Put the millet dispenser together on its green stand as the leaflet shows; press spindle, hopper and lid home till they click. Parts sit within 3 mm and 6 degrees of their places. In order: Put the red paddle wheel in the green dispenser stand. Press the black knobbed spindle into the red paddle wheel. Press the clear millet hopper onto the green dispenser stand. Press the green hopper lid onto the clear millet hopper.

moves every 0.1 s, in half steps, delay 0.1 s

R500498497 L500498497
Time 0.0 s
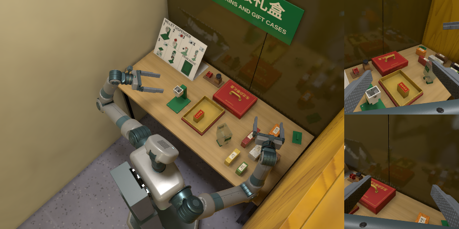C560 R621873451521528594597508476128e594935369 L473861510593537509518477404128e376913509

R500496497 L500494497
R500488497e500490500 L500486497e500490500
R498476496e499478502 L498476496e500478500
R498462496e497464500 L498462496e500464497
R498450496e499452502 L498450496e498454499
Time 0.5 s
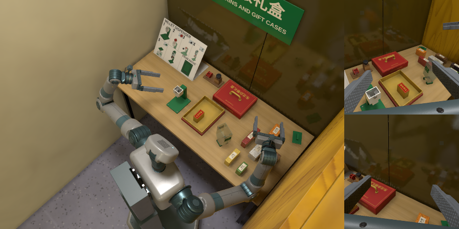C560 R622871451521528594597508476128e594933369 L473859510593537509518477404128e376911509

R500438497e502442501 L498438496e500440503
R500432497e505436504 L500432497e500434506
R500434497e506438502 L500434497e500436506
R500442497e502446501 L500442497e500444503
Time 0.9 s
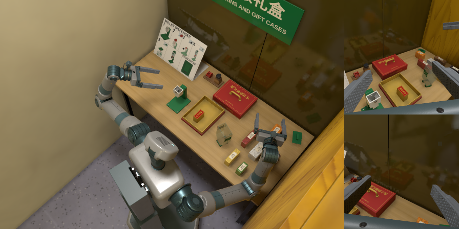C560 R621861451521528594597508476128e594924369 L472849510593537509518477404128e376902509

R498446496e500450500 L498446496e500450500
R498446496e499450502 L498446496e500450500
R498448496e497450500 L500448494e500450500
R500446497e499450502 L501446496e500448500
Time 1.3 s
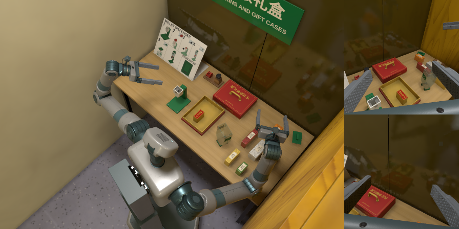C560 R621852451521528594597509476128e594914369 L472840510593537509518477404128e377892509

R500448497e498450499 L500448497e500450500
R500446497e500450500 L500446497e500450500
R498446496e500450500 L498446496e500448500
R498448496e497452500 L498448496e498450499
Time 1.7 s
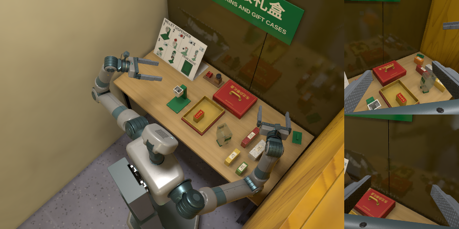C560 R621843451521528594597509476128e594905369 L473831510593537509518477404128e377883509

R498446496e499450502 L498446496e500448500
R501448496e499450502 L500448497e500450500
R501448496e500452500 L500448497e500450500
R500450497e498452499 L500450497e500452500
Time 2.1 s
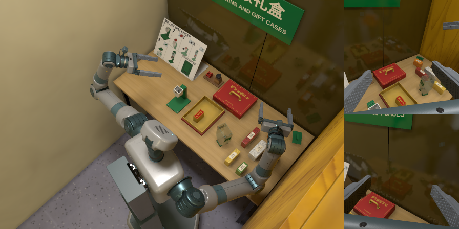C560 R621834451521528594597508476128e594896370 L472822510593537509518477404128e377874509

R498448496e498450499 L500446494e500450500
R498446496e497450500 L500446494e498448499
R498450496e496452499 L498450496e498452496
R498460496e493462499 L498460496e498462493
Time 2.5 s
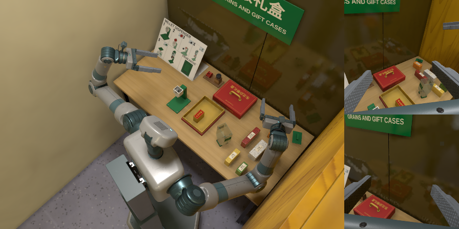C560 R621825451521528594597508476128e594888369 L473813510593537509518477404128e377866509

R500474497e494474498 L498474496e500476494
hold
hold
hold
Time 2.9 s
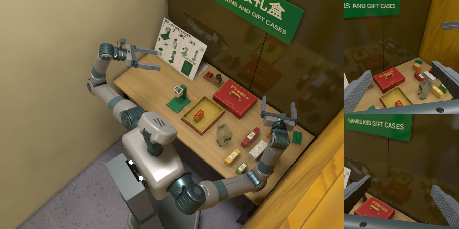C560 R621820451521528594597508476128e593882369 L472808510593537509518477404128e376861508

hold
hold
hold
B500501504
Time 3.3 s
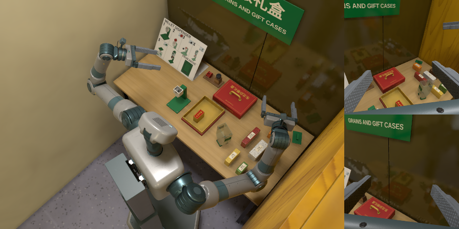C560 R622820451521528594597508476128e594882369 L473808510593537509518477404128e376861508

L500496497 B500504512
B501508523
B502512534
B502516544
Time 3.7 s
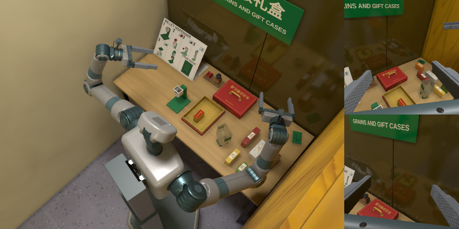C560 R617820460517528595598509480128e593882375 L466808511592537513523477405128e371861507

B501520554
B501522562
B501524569
B502526574
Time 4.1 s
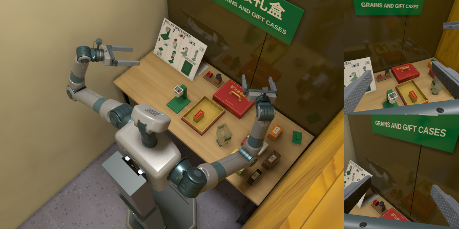C560 R596820492501528596600509497128e587882401 L438808518589537528538477410128e348861498

B502528578
B502528581
L501498496 B501528582
B501528581
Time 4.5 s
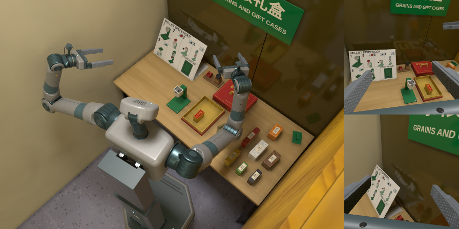C560 R558820529479529593598509519128e571882438 L399808519580537548557477421128e316861479

B501528578
B501526574
B502524569
B502522562
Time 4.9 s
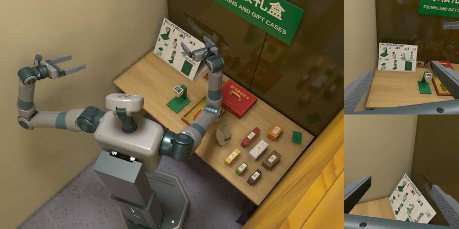C560 R514820556459528586591508541128e547882471 L361808510567537564573477436128e289860453

B502519554
B501515544
B501512534
B501508524
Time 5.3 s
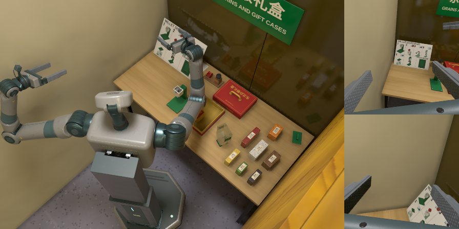C560 R482820569446529579584508554128e525882490 L337808500557537574582477448128e274860431

B500504513
hold
hold
hold
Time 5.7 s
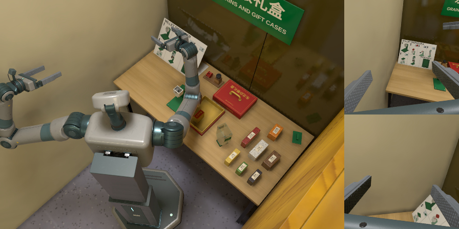C560 R475820570444528578582508557128e519882495 L333808497554537575584477451128e270860424

hold
hold
hold
hold
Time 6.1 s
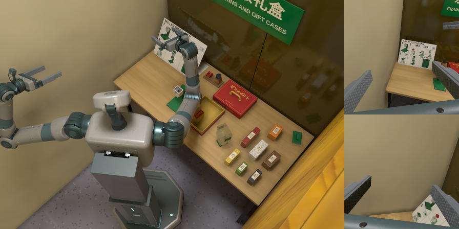C560 R475820570444528577582508557128e519882495 L333808497554537575584477451128e270861424

hold
hold
hold
hold
R520498504498502499496
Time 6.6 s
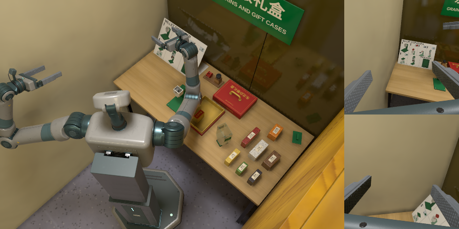C560 R475820570444528578582508557128e519882495 L333808497554537575584477451128e270860424

R543498511497508497490
R574500521495516496500
R596502527492524493492e540478500
R612502533489532491500e564466497
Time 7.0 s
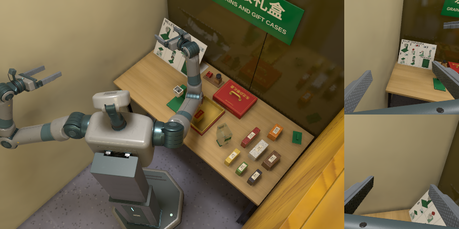C560 R481820572447530579584508553118e522881495 L333808497554537575584477451128e270860424

R619502536485538490493e584452491
R623502537484542488500e605442482
R625506536484542491492e595440481
R626514534482542493500e590442478
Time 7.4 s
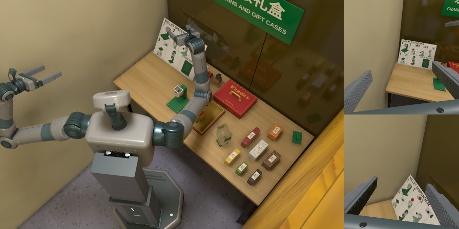C560 R500821579466539585594507534103e535874493 L333808497554537575584477451128e270860424

R623524532482542493493e572452480
R617542529481542494500e570458473
R607558526481542494493e560468473
R594578523481542497500e556476469
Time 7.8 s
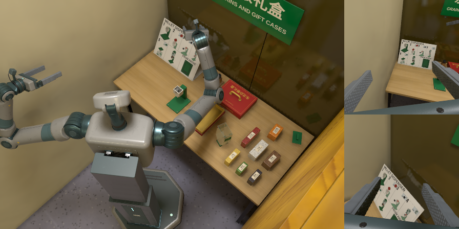C560 R521825585489550586599505509088e549865489 L333808497554537575584477451128e270861424

R581590517481542497493e543488471
R563600509482540500500e535490475
R549606505482540500493e527490481
R537608500482538503500e523488485
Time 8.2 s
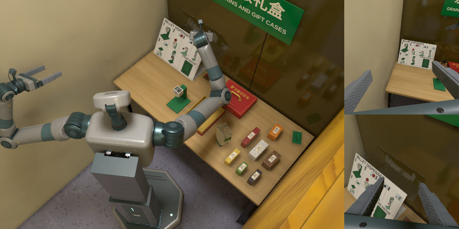C560 R535840588511559580599503484074e558861484 L333808497554537575584477451128e270861424

R528610498482538503492e516484493
R524612494482538506500e513480498
R518616492482540506500e507474504
R516620490481542507500e502470510
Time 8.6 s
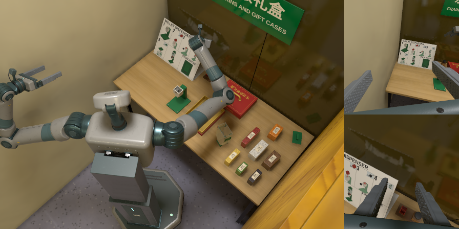C560 R541859589527568568592502462059e561859482 L333808497554537575584477451128e270861424

R515622492482540508500e495474515
R515624492485538508500e484498515
R514628493488532508500e475524513
R512632495492522506500
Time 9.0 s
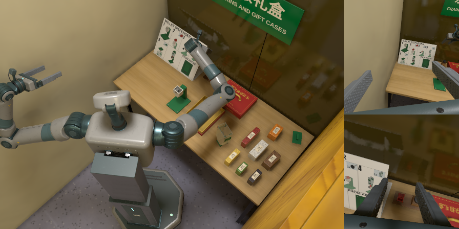C560 R543880588539575553580500440059e561855484 L333808497554537575584477451128e270861424

R513632498495512503500
R510634498
R508632499
R510630501
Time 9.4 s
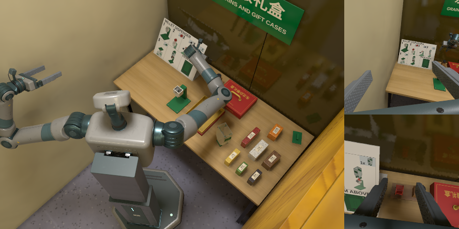C560 R545904588542579545574500432059e558864483 L333808497554537575584477451128e270861424

R510624501
R510608501
R507590498
R504566498
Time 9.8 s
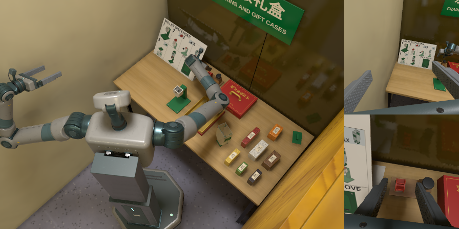C560 R547925588542579545574499432059e555873481 L333808497554537575584477451128e270861424

R504546498
R504524498
hold
R501500498
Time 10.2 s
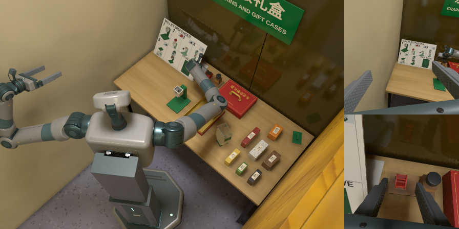C560 R547935588542579545574499432059e553877480 L333808497554537575584477451128e270861424

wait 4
R501496496
hold
hold
R503498497
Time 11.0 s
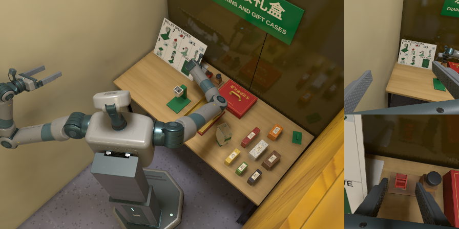C560 R547935588542579545574500433059e553877479 L333808497554537575584477451128e270861424

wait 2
R510512506
R517528514e490494512
R526546525e483488520
R529552530
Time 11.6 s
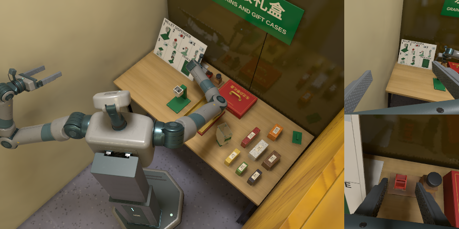C560 R549937589542579545574500432059e552877480 L333808497554537575584477451128e270861424

R531552529
R526548525
R521536518
R515526513e481498516
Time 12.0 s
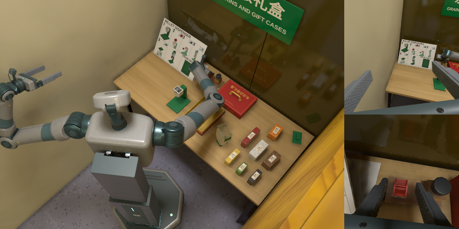C560 R553946595542579545574499432059e548876484 L333808497554537575584477451128e271861424

R510514506502500501500e491494511
hold
hold
R503500497500500500483
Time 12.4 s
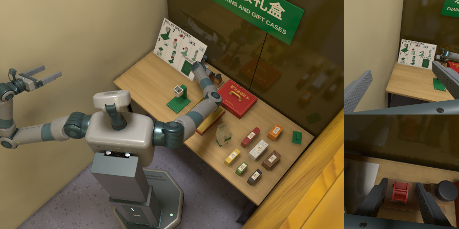C560 R555950597542579546574500432059e546876485 L333808497554537575584477451128e270861424

hold
hold
hold
R500498497500500500484
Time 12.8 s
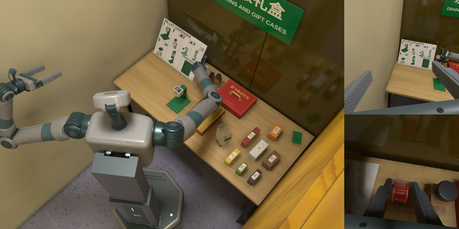C560 R555950597542579546574500432042e546876485 L333808497554537575584477451128e270861424

hold
hold
hold
R501484498
R500468497500498500500
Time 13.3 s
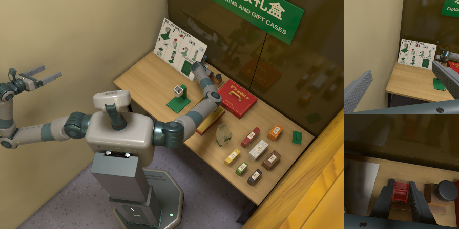C560 R555950597542579546574500432030e546876485 L333808497554537575584477451128e270861424

R497446495500492500500
R489432488500486500500
R480422477500474500500
R466418468500464503500
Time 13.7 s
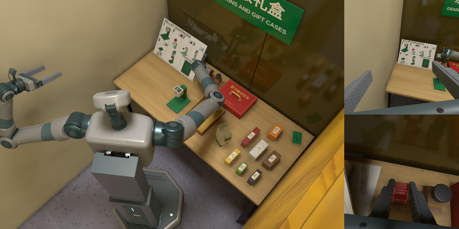C560 R554943596540579547576500435030e550873484 L333808497554537575584477451128e270861424

R454418458500456503500
R445416450499452502500
R438412444500446500500
R432408439500442500500
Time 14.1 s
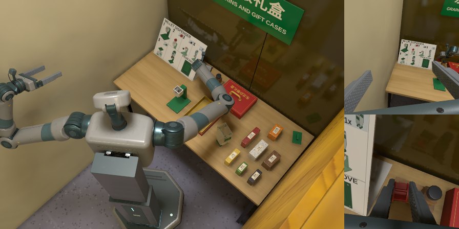C560 R547929590528579555589500455030e563868475 L333808497554537575584477450128e270861424

R425410430499440502500
R420416424499438502500e560448449
R416424420499438502500e554452449
R411434416499438502500e548454454
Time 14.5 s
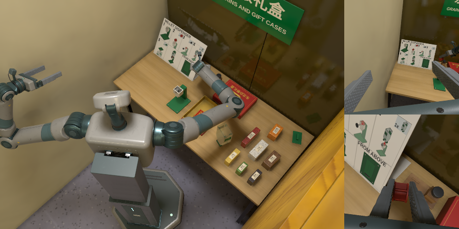C560 R535914579508579561599500487030e575860466 L333808497554537575584477450128e270861424

R407448409499438502500e539464457
R403458404499438502500e534468461
R402474400499438502500
R400484398499438502500
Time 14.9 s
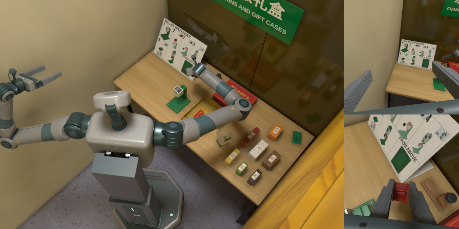C560 R519904565486579560597499523030e582853458 L333808497554537575584477451128e270861424

R399492397500438503500
R403496398500440503500
R418502414499446502500
R440506432500456500500
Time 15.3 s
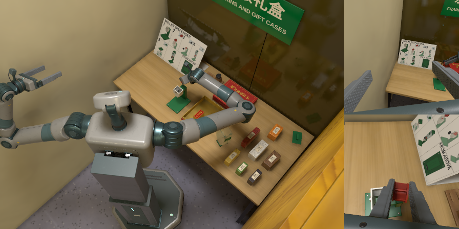C560 R502902548466579551583500556030e585852453 L333808497554537575584477451128e270861424

R466516463500470500500
R487522484
R500520497499494502500
R503510500
